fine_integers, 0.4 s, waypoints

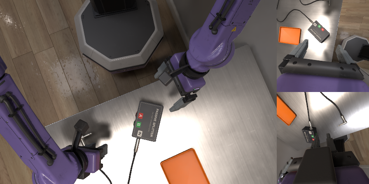R 585 -117 149, -3 29 -96, -25 -93 -27, 26. L 465 105 177, 30 -42 -86, -95 -18 -25, 94. Camera 497 17 897, -6 1 -100, 20 98 0
58544,-11735,14900,-28312,3603,981,2589,46539,10486,17680,21889,-19280,7918,9400

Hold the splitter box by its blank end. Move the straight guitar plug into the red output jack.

60609,-6778,11232,-26982,4768,1247,2589,46021,8422,12374,26469,-10516,9573,9400
